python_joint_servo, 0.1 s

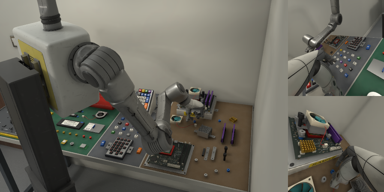R joints 21 12 -37 85 -13 -80 71, 636 -161 23, 2 -1 -100, 89 -46 2, 9, tips 17 33 122, 18 69 124, 7 47 80, -11 44 71. L joints 26 72 -63 140 58 -43 -12, 378 193 133, 0 0 -100, -14 99 0, 104, tips 9 10 133, 25 -112 135, 7 -113 135, -11 -113 131. Torso joints 906. Base. Camera -307 -903 880, 54 67 -51, 75 -66 -7
right.servo_j([0.361, 0.218, -0.654, 1.492, -0.234, -1.389, 1.237])
right.gripper.move(0.009)
right.move_thumb(0.017, 0.033, 0.122)
right.move_index(0.018, 0.069, 0.124)
right.move_middle(0.007, 0.047, 0.080)
right.move_ring(-0.011, 0.044, 0.071)
left.servo_j([0.455, 1.249, -1.106, 2.435, 1.013, -0.742, -0.206])
left.gripper.move(0.104)
left.move_thumb(0.009, 0.010, 0.133)
left.move_index(0.025, -0.112, 0.135)
left.move_middle(0.007, -0.113, 0.135)
left.move_ring(-0.011, -0.113, 0.131)
torso.move(0.906)
base.move(0.000, 0.000, 0.000)

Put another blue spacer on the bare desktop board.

right.servo_j([0.354, 0.218, -0.660, 1.468, -0.242, -1.353, 1.246])
right.move_thumb(0.016, 0.032, 0.122)
right.move_middle(0.006, 0.047, 0.079)
right.move_ring(-0.011, 0.044, 0.070)
